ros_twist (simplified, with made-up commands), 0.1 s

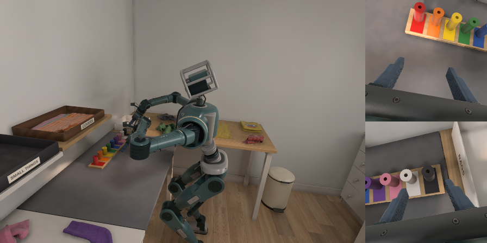R 564 -226 119, 58 4 -81, 5 -100 -1, 69. L 439 176 133, 57 0 -82, 0 -100 0, 79. Base. Camera -22 1230 732, 11 -93 -35, -99 -14 6

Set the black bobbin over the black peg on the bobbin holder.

right_twist: {linear: {x: -0.168, y: 0.035, z: 0.062}, angular: {x: -0.01, y: -0.02, z: 0.00}}
right_gripper: {position: 0.078}
left_twist: {linear: {x: 0.000, y: 0.000, z: 0.000}, angular: {x: 0.00, y: 0.00, z: 0.00}}
left_gripper: {position: 0.079}
cmd_vel: {linear: {x: 0.000, y: 0.000}, angular: {z: 0.00}}
